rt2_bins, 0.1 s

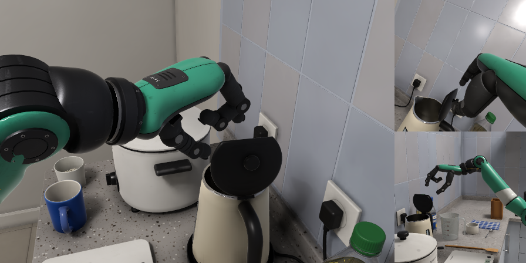R 563 -495 355, 57 -18 -80, 69 -42 59, 29, tips 22 23 153, 22 91 154, 8 54 92. Camera 179 -668 594, 76 41 -50, 48 -88 0

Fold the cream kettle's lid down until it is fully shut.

0 124 120 124 127 120 121 192 128 125 128 128 132 128 128 128 129
